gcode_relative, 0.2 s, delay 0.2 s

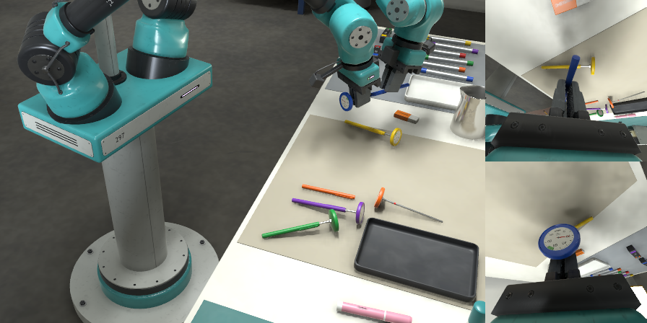R 653 143 110, 13 22 -97, -87 50 0, 3. L 695 216 125, -12 -21 -97, 87 -50 0, 8. Camera 1031 -945 750, -44 67 -59, 84 55 1

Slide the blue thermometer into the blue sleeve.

T1 G91 G1 X0.0 Y0.0 Z0.0 A0.0 B0.0 C0.0 S0.1
T2 G91 G1 X0.0 Y0.0 Z0.0 A0.0 B0.0 C0.0 S0.0
